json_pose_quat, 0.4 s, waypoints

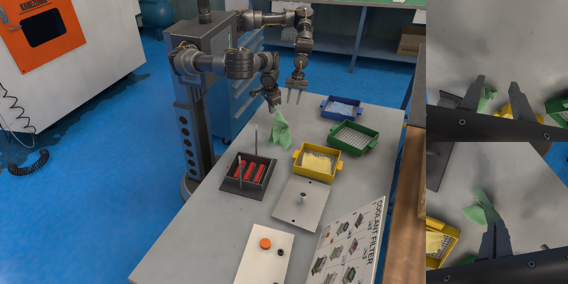R 444 -102 194, 0 19 -98, -77 63 12, 2. L 484 109 128, 0 -40 -91, 96 24 -10, 40. Base. Camera 874 -1262 1041, -43 63 -64, 86 50 -9
{"right": {"position": [0.444, -0.102, 0.194], "rotation": [0.039, -0.421, 0.902, 0.085], "gripper": 0.002}, "left": {"position": [0.484, 0.109, 0.128], "rotation": [0.127, 0.594, 0.778, -0.163], "gripper": 0.040}, "base": [0.000, 0.000, 0.000]}

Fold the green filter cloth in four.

{"right": {"position": [0.448, -0.099, 0.247], "rotation": [0.074, -0.524, 0.840, 0.119], "gripper": 0.000}, "left": {"position": [0.472, 0.108, 0.129], "rotation": [0.194, 0.619, 0.727, -0.223], "gripper": 0.046}}
